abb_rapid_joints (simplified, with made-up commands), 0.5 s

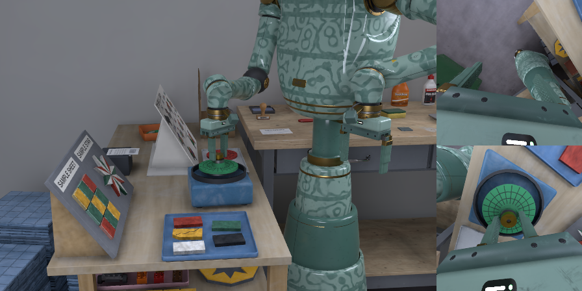R joints 17 -1 -27 84 145 122 -116, 397 -90 143, 1 1 -100, 98 19 1, 41. L joints 15 76 -47 121 85 -85 68, 280 373 220, 0 0 -100, 0 -100 0, 110. Torso joints 564. Base. Camera 1246 1110 622, -55 -78 -29, -81 58 -1
T_ROB_R: MoveAbsJ [17.0,-1.1,-27.1,84.2,144.6,122.1,-115.8], v10, fine, tool0;
T_ROB_R: g_MoveTo 40.7;
T_ROB_L: MoveAbsJ [14.6,75.6,-46.6,120.7,84.6,-84.5,67.8], v10, fine, tool0;
T_ROB_L: g_MoveTo 110.0;
Set_torso [564.0];
Set_base [0.0,0.0,0.0];

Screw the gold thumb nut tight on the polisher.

T_ROB_R: MoveAbsJ [17.5,-0.2,-28.2,84.1,145.9,122.0,-119.6], v10, fine, tool0;
T_ROB_R: g_MoveTo 0.7;
Set_base [-0.1,0.1,0.0];
